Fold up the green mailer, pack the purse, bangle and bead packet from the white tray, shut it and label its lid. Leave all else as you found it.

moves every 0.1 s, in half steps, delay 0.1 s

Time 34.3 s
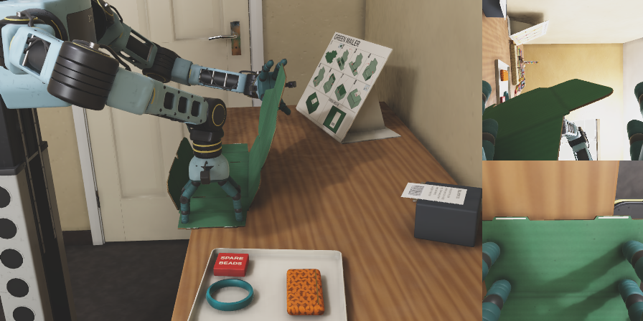C521 R479632523500600500400500503099t518441631i519557632m481558631r481445632e436545469 L522587616526482405496402517112t518566631i519434631m481434631r481566631e435580682

L500518629510498503500i500512500m500511500
L495524624518496509500t500490499i500511499m500511499r500490499
L489530595534494517500t500489499i500511499m500511499r500490499
L485536562547492523500t500490500i500510500m500511500r500489500
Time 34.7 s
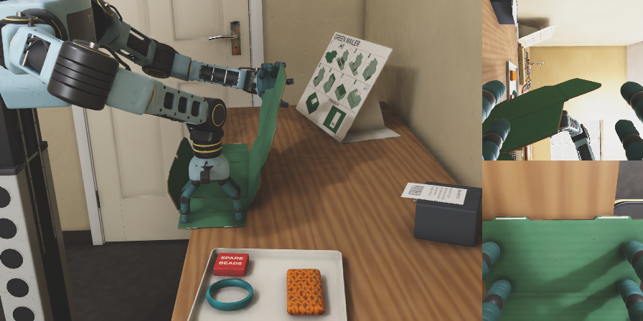C521 R479632523500600500400500503099t518441631i519557632m481558631r481445632e436545469 L522590635527487405497401512090t518553631i519447631m481446631r481554632e434576686

L482538533557490525500t500495500i500505500m500505500r500495500
L481538520560490527500t500497500i500504500m500504500r500495500
L480540515562490528500t500494500i500510500m500509500r500492500
L480542513560490527500t500499500i500502500m500502500r500497500
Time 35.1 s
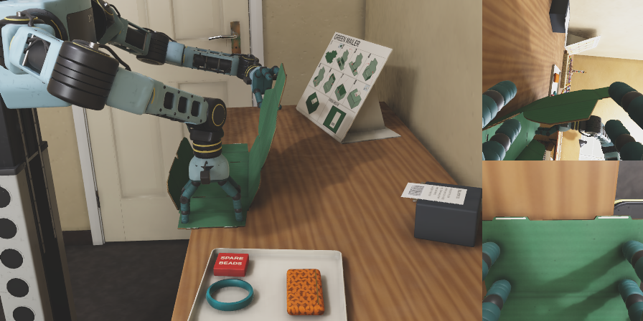C521 R479632523500600500400500503099t518441631i519557632m481558631r481445632e436545469 L520598644532521408512402482073t519544631i519455631m481455631r481546631e428567695

L482544509560490527500
L483546507560490527500t500502500
L483550503560490527500
L484556501559490529500r500501500
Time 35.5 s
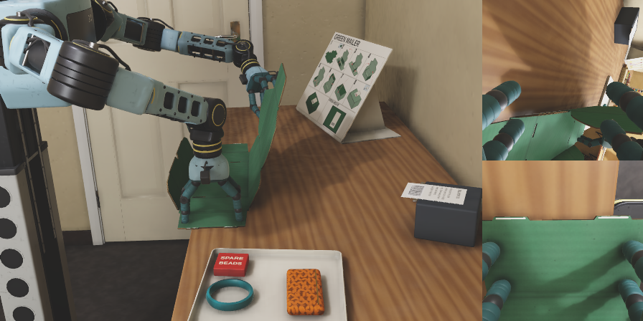C521 R479632523500600500400500503099t518441631i519557632m481558631r481445632e436545469 L516607647530558424529419449069t519543631i519458631m481458631r481542631e426559700

L484562497559488529500
L485566495562488528500
L485568490562490528500
L486566487558490526500
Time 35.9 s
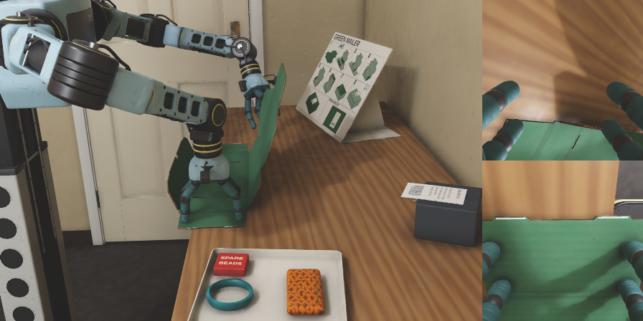C521 R479632523500600500400500503099t518441631i519557632m481558631r481445632e436545469 L513618647522585452545448427070t519543631i519458631m481457631r481543631e431556699

L491546464540492517500
L494524444522496509500
L490506437e526504479
L481500444
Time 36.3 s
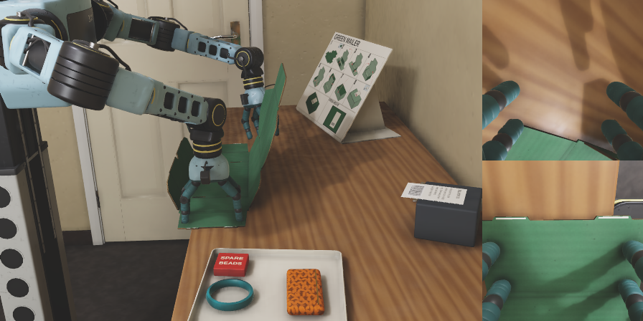C521 R479632523500600500400500503099t518441631i519557632m481558631r481445632e436545469 L511627645513596477553473419070t519543631i519458631m481457631r481543631e439559692

L464498465499492506500
L448496484499484515500
L440490491498480521500
L438484485499478524500
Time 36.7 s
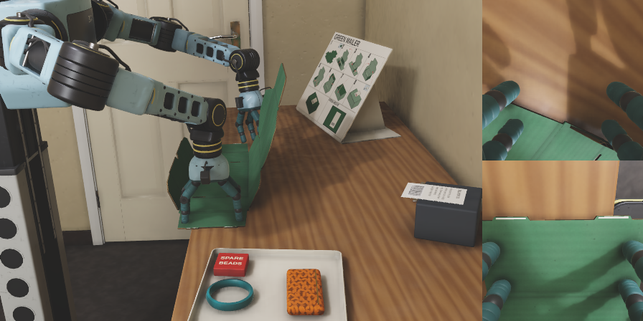C521 R479632523500600500400500503099t518441631i519557632m481558631r481445632e436545469 L506627636511597479557477421070t519543631i519458631m481457631r481543631e440559692

L442482474498476521500
L445482462498476517500
L451484454499480511500
L457488448499486502500
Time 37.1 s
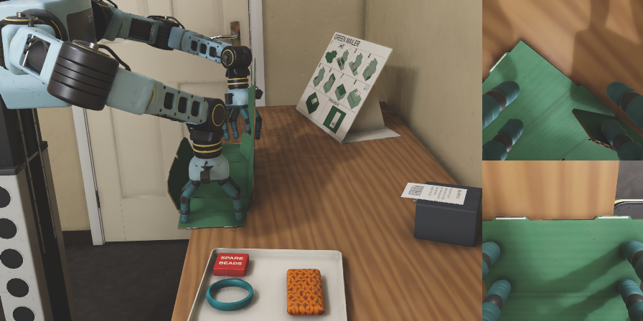C521 R479632523500600500400500503099t518441631i519557632m481558631r481445632e436545469 L495624633502598479570484431070t519543631i519458631m481457631r481543631e438558694

L464494440501492494500
L472502435499498488500
L481510433499500484500
L487516431499502484500
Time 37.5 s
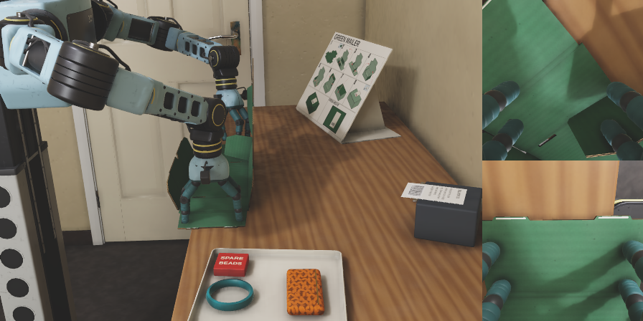C521 R479632523500600500400500503099t518441631i519557632m481558631r481445632e436545469 L488623624505598479575483436070t519543631i519458631m481457631r481542631e438559693

L490518433500500487500
L491520431501500489500
L493520432r500501499
L496520436r500502499e530518461
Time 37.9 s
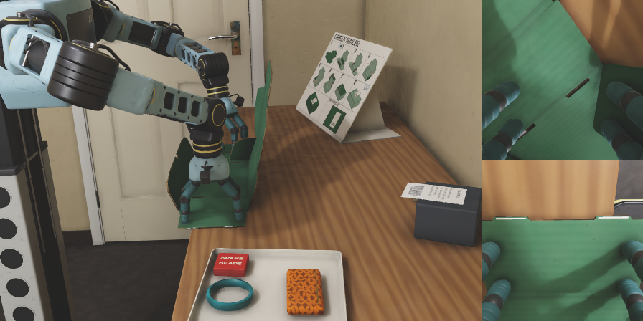C521 R479632523500600500400500503099t518441631i519557632m481558631r481445632e436545469 L486626612513597479573476436070t519543631i519458631m481457631r481542631e441563689

L499516453
L502510474r500501500
L503504488r500500501
L502502496
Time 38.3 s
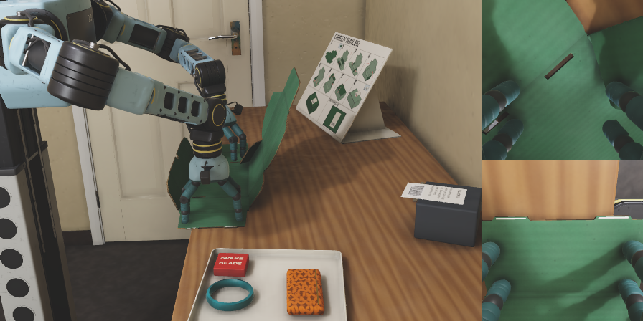C521 R479632523500600500400500503099t518441631i519557632m481558631r481445632e436545469 L486629603515597479573475436069t519542631i519458631m481457631r481544630e445565683

hold
Lt500501500r500499500
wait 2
L498496526
L499492553499502502500t500502500
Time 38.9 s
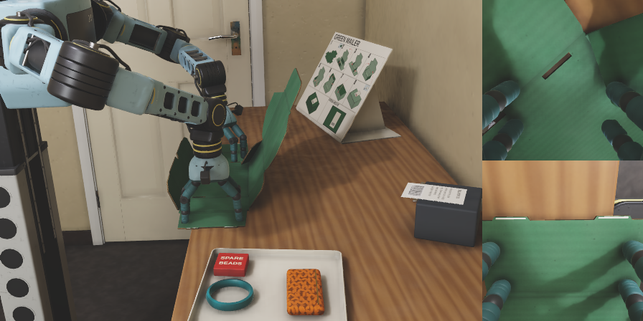C521 R479632523500600500400500503099t518441631i519557632m481558631r481445632e436545469 L486629603515597479572475436069t519543631i519458631m481457631r481543631e446565683

L499490575500504504500
L503490581501508507500
L510492580502514510500t500499500
L516494581503520512500
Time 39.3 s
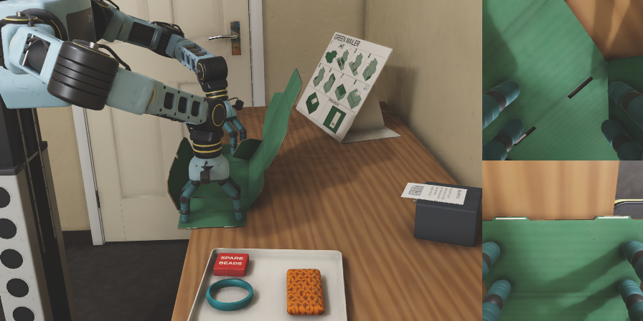C521 R479632523500600500400500503099t518441631i519557632m481558631r481445632e436545469 L486628614512597479571476434071t519544631i519458631m481457631r481543631e440562690

L521498579505528513500
L517500575506536510500
L484496561513544504500
L444492546519550498500
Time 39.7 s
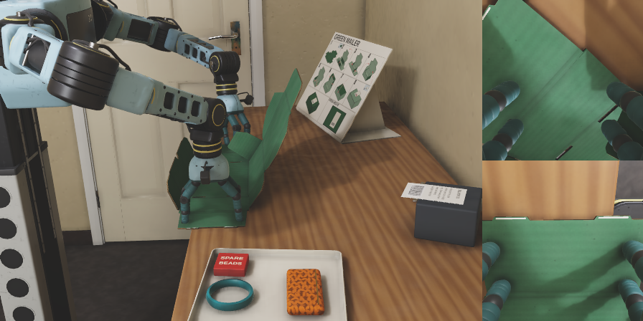C521 R479632523500600500400500503099t518441631i519557632m481558631r481445632e436545469 L489627629502598480561483423070t519543631i519458631m481457631r481543631e437558694

L423490538519554494500
L423492538514558494500
L432498545510560494500
L438502545504560495500
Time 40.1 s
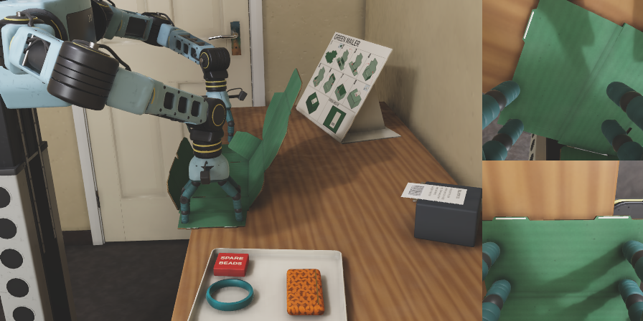C521 R479632523500600500400500503099t518441631i519557632m481558631r481445632e436545469 L478626637500599489533490406070t519543631i519458631m481457631r481543631e430554700

L433504536496558500500
L424504523488558503500
L413506513483556507500
L412506506482554509500
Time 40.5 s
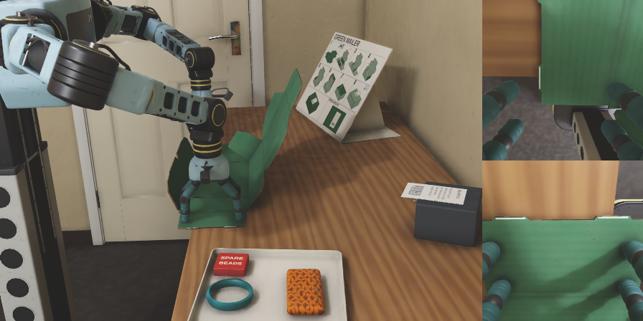C521 R479632523500600500400500503099t518441631i519557632m481558631r481445632e436545469 L466626645498599488497488401070t519543631i519458631m481457631r481543631e419549705

L427506485485546508500
L445504462488534505500
L473502447492520503500
L499500448496510503500
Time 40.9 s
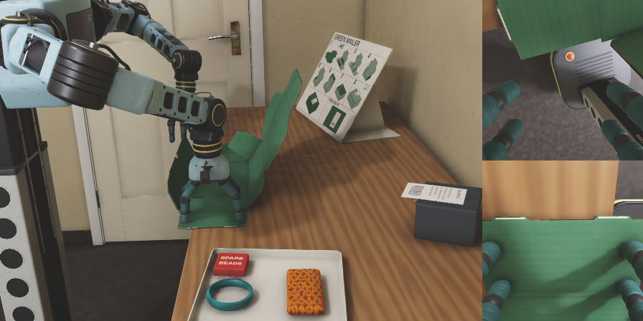C521 R479632523500600500400500503099t518441631i519556632m481558631r481445632e436545469 L452627643489598481470478407070t519543631i519458631m481457631r481543631e412546708

L528498465497514496500
L550496484498522490500
L561492494497532483500
L564490491496536480500
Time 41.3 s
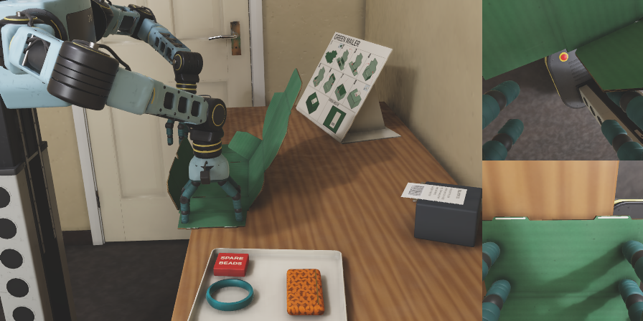C521 R479632523500600500400500503099t518441631i519557632m481558631r481445632e436545469 L455627637489597479460477411070t519543631i519458631m481457631r481543631e418550706

L562486481498538481500
L560484473498534481500e538506485
L554484462500526482500
L549486455500518482500
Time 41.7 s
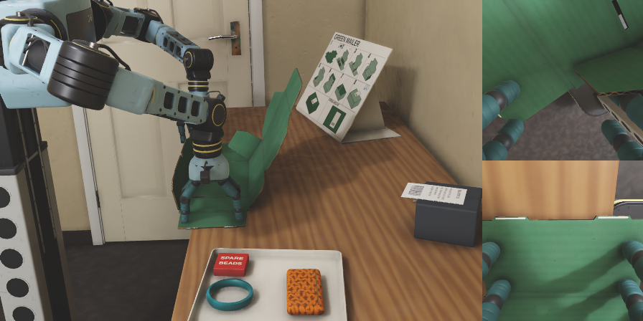C521 R479632523500600500400500503099t518441631i519557632m481558631r481445632e436545469 L466625634495598479439481423069t518543631i519458631m481457631r481543631e423552703

L538490445500506487500
L530496439498494490500
L523502435498474495500t500501500
L521506434498458499500
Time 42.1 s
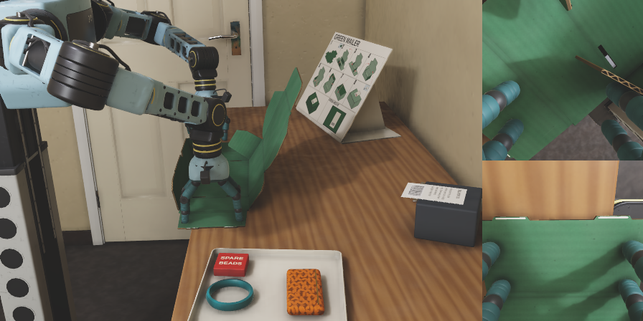C521 R479632523500600500400500503099t518441631i519557632m481558631r481445632e436545469 L473623627501598479433486428069t518542631i519458631m481457631r481543631e431554699

L515508436496446503500
L509512440496444505500
L491518445496454503500
L480522450497468501500
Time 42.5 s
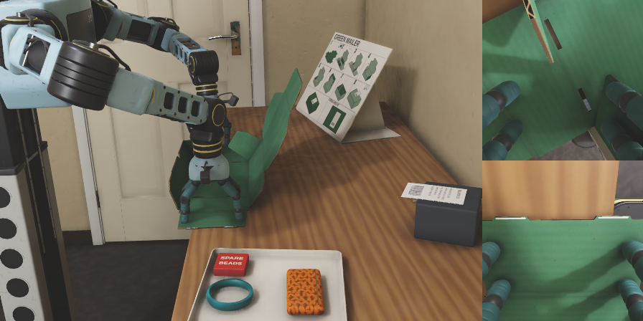C521 R479632523500600500400500503099t518441631i519557632m481558631r481445632e436545469 L476624616507598479453484413069t518543631i519458631m481457631r481543631e438559693

L477520464r500502500
L485512480500492500500
L493506492r500503500
hold
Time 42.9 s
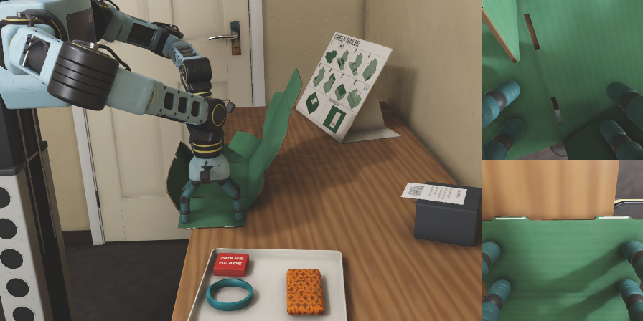C521 R479632523500600500400500503099t518441631i519557632m481558631r481445632e436545469 L474628608510597479470483406070t518543631i519458631m481457631r481541631e440563689

Lr500503500
hold
hold
L515494520499496502500t500489500i500510500m500511500r500490500
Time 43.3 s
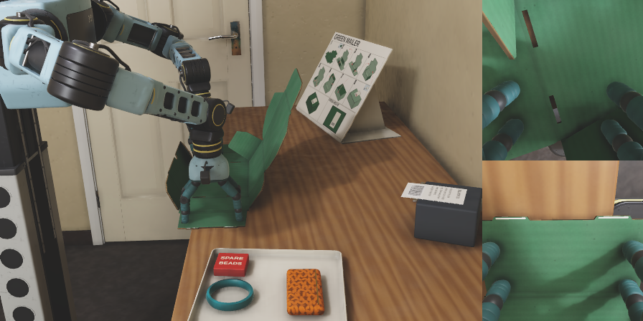C521 R479632523500600500400500503099t518441631i519557632m481558631r481445632e436545469 L473628608510597479470483406070t518543631i519458631m481457631r481543631e440563689

L526490544499492506500t500492500i500513500m500513500r500488500
L518492564497486510500t500480497i500531494m500531494r500469494
L497496570499484511500t500468490i500546481m500546481r500454481
L474502572501484512500t500500501i500497500m500496500r500503500
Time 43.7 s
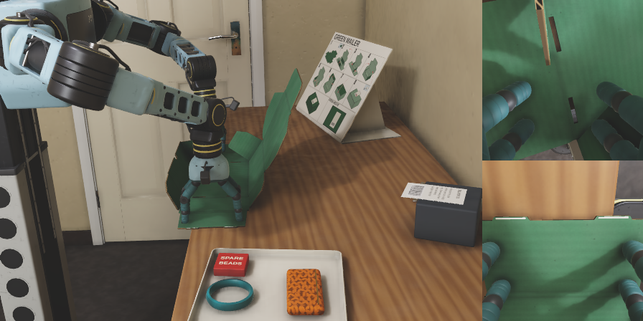C521 R479632523500600500400500503099t518441631i519557632m481558631r481445632e436545469 L476627614508597479475481405045t518532631i519471630m481471631r481529631e437561693

L460504569501484512500t500511503i500482505
L451508565500486513500i500474508m500475507
L451506565498486513500
L481488575495484511500
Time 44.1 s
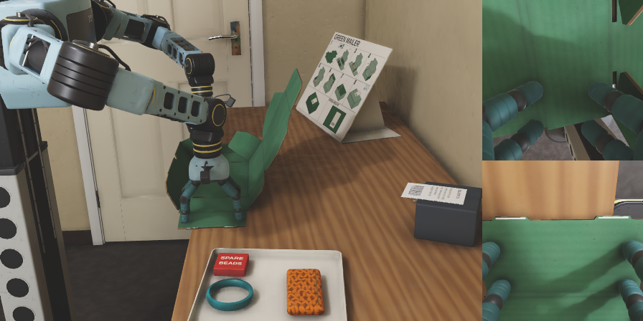C521 R479632523500600500400500503099t518441631i519557632m481558631r481445632e436545469 L470628627503598479486480403041t518530631i519473631m481473630r481528630e428556700

L512468586487482509500
L504464582469488509500
L478476567453494506500
L467514546451498501500
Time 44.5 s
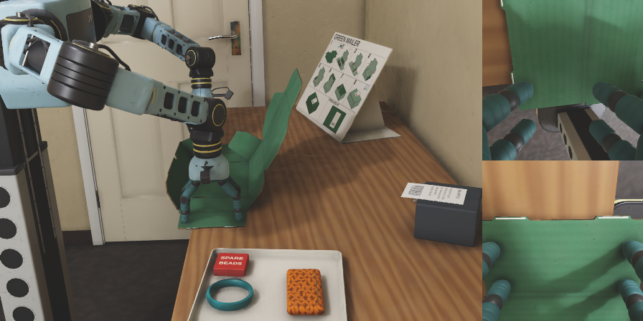C521 R479632523500600500400500503099t518441631i519557632m481558631r481445632e436545469 L468624641499596471496471404047t518532631i519468631m481468631r481532631e416548706

L472548526461498499500
L482566500478498500500
L492562476
L497540452
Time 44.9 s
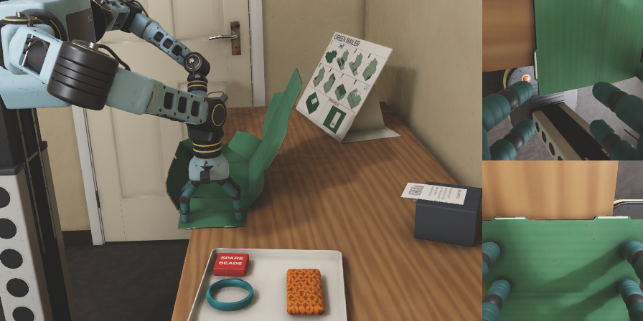C521 R479632523500600500400500503099t518441631i519556632m481558631r481444632e436545469 L463629647499585448498448415047t518532631i519468631m481468631r481532631e407544709

L498516441
L499482453
L501456471
L503438484
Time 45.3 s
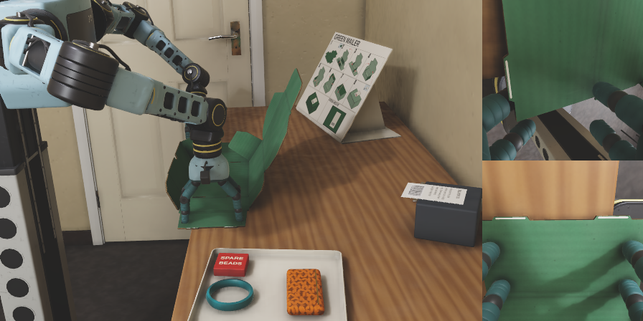C521 R479632523500600500400500503099t518441631i519557632m481558631r481444632e436545469 L463634639498585447498447415048t518532631i519468631m481468631r481532631e411548707

L505432485
L511426478
L517422470
L520422459
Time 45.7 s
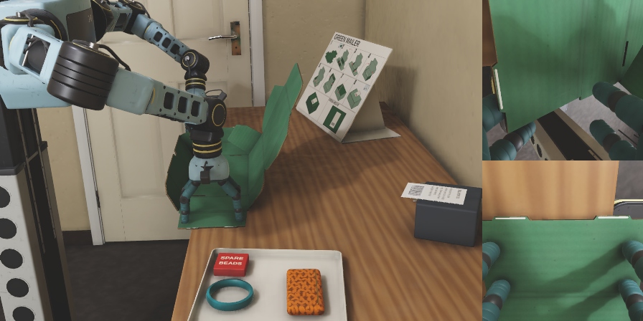C521 R479632523500600500400500503099t518441631i519557632m481558631r481444632e436545469 L463622636499585447498447415048t518532631i519468631m481468631r481532631e409544708

L519424447
L516430435
L511440423e547510490
L505456411i500502500e560516482
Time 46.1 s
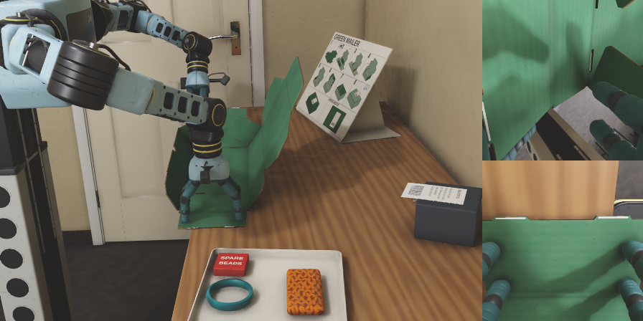C521 R479632523500600500400500503099t518441631i519557632m481558631r481444632e436545469 L467608628499585447499447415049t518532631i519466631m481468631r481532631e413545708

L503474408i500503500e564526478
L500490409i500503500e567528472
L499502420i500503500e559532471
L498508439e544520477
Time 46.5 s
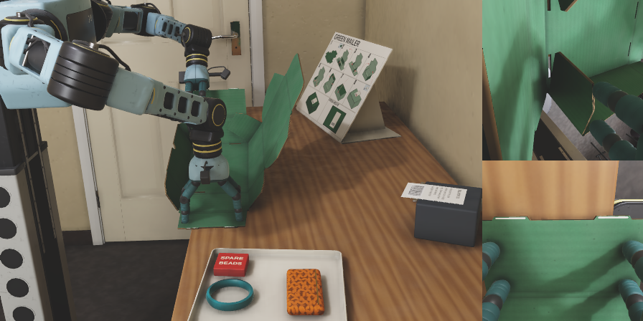C521 R479632523500600500400500503099t518441631i519557632m481558631r481444632e436545469 L467603615499585447498447415049t518532631i519467631m481467631r481532631e424549704

L500508460m500502501e528516483
L499506475i500505499m500504500
L500504482m500505500
Li500507499m500507500
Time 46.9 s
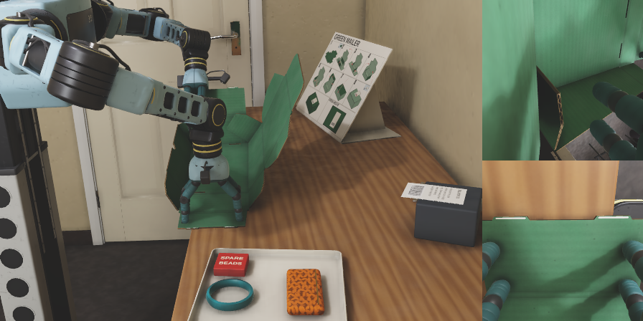C521 R479632523500600500400500503099t518441631i519557632m481558631r481444632e436545469 L467604606499585448498448415051t518532631i519464631m481464631r481532631e430552700

L501500498496500498500i500508500
L499494533489500499500m500508500
R497516496 L498488572485500499500i500509499m500508499
R497502496 L498492601487500500500i500508499m500507499
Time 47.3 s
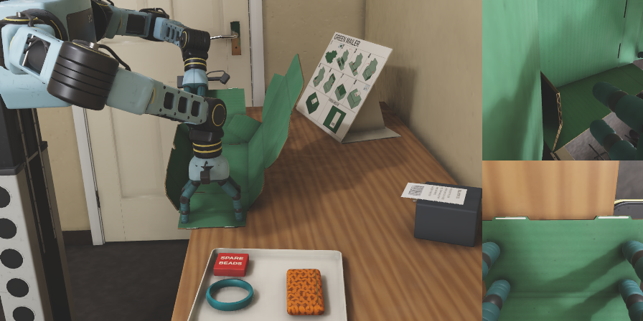C521 R479632523500600500400500503099t518441631i519557632m481558631r481444632e436545469 L467604606499584447498447416050t518532631i519466631m481466632r481532631e429551701

R497484496 L499502613491500500500i500506499m500505499
R497466496 L500512614i500501500m500499500
R498454499 L498516608i500499500m500497500
R496464500t500499500i500502499m500502500r500498500 L496512576i500498500m500496500
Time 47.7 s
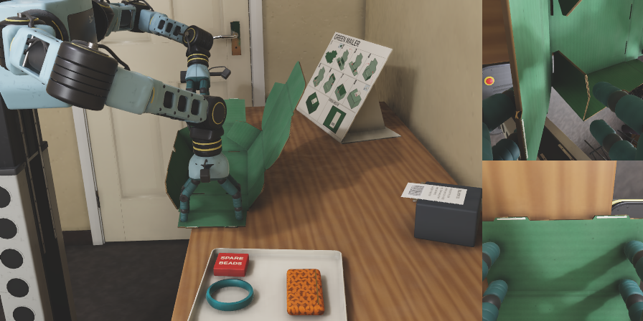C521 R479630522500600500400500503101t518441631i519558632m481558631r481442632e435545468 L467603625499581441498441419043t518532631i519472631m481472631r481532631e412544708

L496508540i500497500
Li500497500
hold
hold
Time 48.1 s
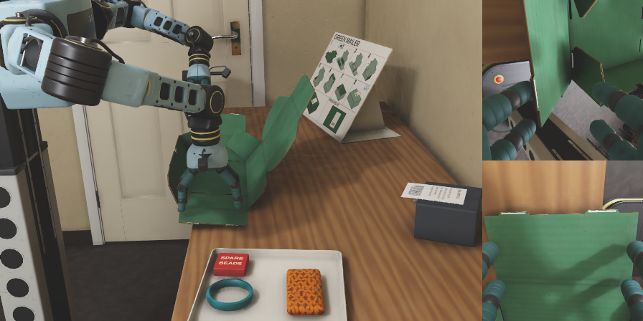C521 R478626523500600500400500503104t518440631i519560631m481560631r481440631e434543467 L467605635499581441498441419046t518532631i519470631m481468631r481532631e407541709

hold
hold
hold
L496498500
hold
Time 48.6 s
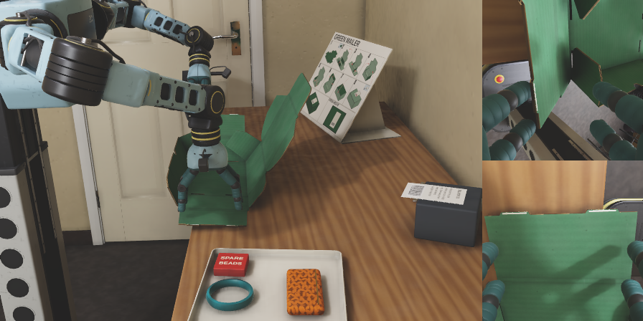C521 R479626523500600500400500503104t518440631i519560631m481560631r481440631e434543467 L467605635498581441498441419047t518532631i519468631m481468631r481532631e407541709

hold
L498500499
hold
hold
R504500495502488496500t500511500i500488500m500488500r500511500 L499474515506496501500t500497500i500504500m500504500r500496500
